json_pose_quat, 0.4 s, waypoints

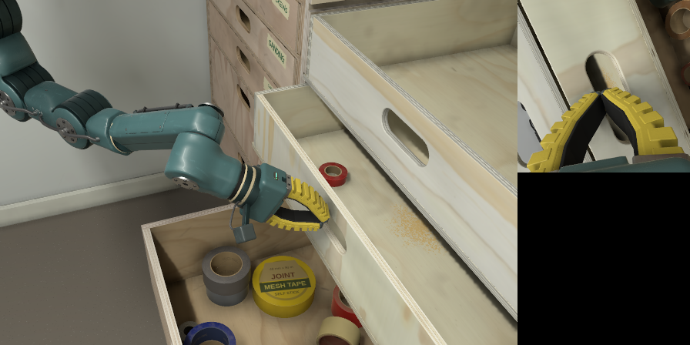R 510 473 484, 30 83 -47, -16 -44 -88, 0. Base. Camera 1034 163 1066, -73 27 -63, 34 94 1
{"arm": {"position": [0.510, 0.473, 0.484], "rotation": [0.506, -0.845, 0.151, -0.089], "gripper": 0.000}, "base": [0.000, 0.000, 0.000]}

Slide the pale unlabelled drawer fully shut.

{"arm": {"position": [0.508, 0.555, 0.484], "rotation": [0.507, -0.844, 0.150, -0.089]}, "base": [0.000, 0.000, -0.001]}
